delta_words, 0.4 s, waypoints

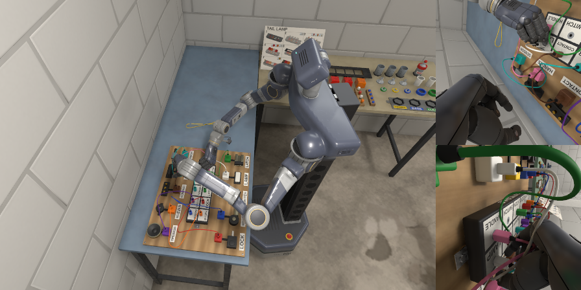R -93 1228 810, -72 67 -18, 26 3 -96, 13, tips 15 27 124, 15 67 125, 7 44 74, -10 40 66, -22 39 59. L -192 1067 670, -60 80 2, -24 -16 -96, 13, tips 15 -27 125, 15 -67 126, 6 -43 74, -10 -40 66, -21 -39 60. Base. Camera 1289, 0 79 61, 100 0 0

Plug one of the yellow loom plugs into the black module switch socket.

R right 42 up 87 away 33 tipnear 2 cw 4 tipright 6 close 1t500499500i500500500m500500500r500500500l501500499 L right 125 up 16 away 68 tipaway 3 ccw 4 open 1t500500500i500500500m500500500r500500499l499500500 B500500500
